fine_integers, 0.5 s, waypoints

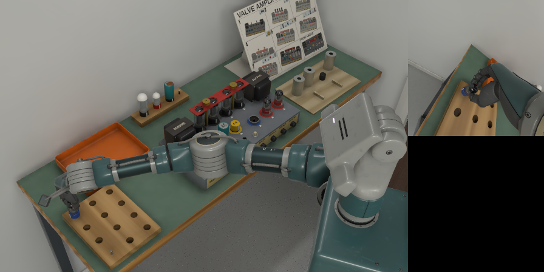R 778 -70 77, 0 -1 -100, 86 -50 0, 20, tips 14 27 124, 24 63 126, 6 61 125, -10 40 59, -21 39 53. Base. Camera 151 604 1175, 23 -67 -70, -95 -32 0
77765,-7049,7747,27195,15638,-113,1988,1450,2700,12428,2367,6302,12555,585,6074,12463,-964,4020,5862,-2105,3942,5326,0,0,0

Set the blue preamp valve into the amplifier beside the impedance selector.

74672,-11070,14978,26245,17159,-86,491,1675,4191,11995,2242,5355,12262,548,5615,12269,-1011,4156,5654,-2099,4044,5141,-5,-5,0
